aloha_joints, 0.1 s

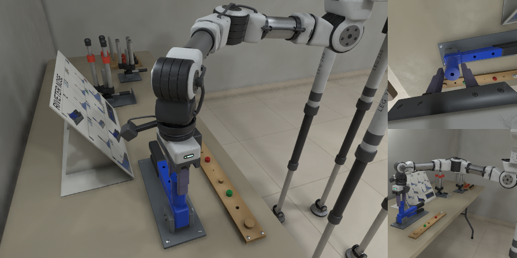R joints 3 95 -96 67 -83 87 -128, 794 318 906, 0 0 -100, 19 -98 0, 41. Torso joints 632. Base. Camera 856 709 1293, -20 -81 -55, -97 22 2
[0.059, 1.665, -1.667, 1.168, -1.444, 1.523, -2.237, 0.38, 0.632, 0.000, 0.000, 0.000]

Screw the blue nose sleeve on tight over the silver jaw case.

[0.060, 1.666, -1.667, 1.171, -1.445, 1.523, -2.256, 0.20, 0.632, 0.000, 0.000, 0.000]
